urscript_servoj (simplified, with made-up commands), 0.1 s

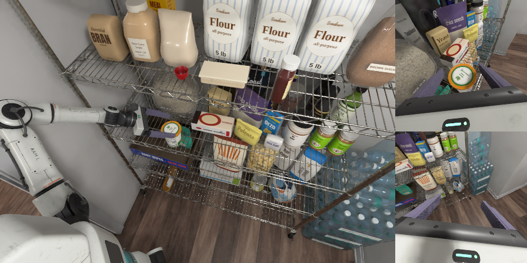R joints 5 61 23 137 -102 81 30, 437 -284 1049, 66 36 -66, 26 -93 -24, 128. L joints 13 127 -50 113 -138 -17 64, 459 507 1006, 80 -17 -57, -21 -98 0, 110. Torso joints 346. Camera 330 -94 1782, 24 53 -81, 88 -47 -5
right: servoj([0.0822, 1.0699, 0.3976, 2.3976, -1.7798, 1.4203, 0.5170])
right: rq_move(0)
left: servoj([0.2192, 2.2181, -0.8807, 1.9715, -2.4092, -0.3050, 1.1124])
left: rq_move(35)
set_torso([0.346])

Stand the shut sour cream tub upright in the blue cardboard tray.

left: servoj([0.2764, 2.0940, -0.9180, 1.9522, -2.4042, -0.2419, 1.0203])
left: rq_move(45)
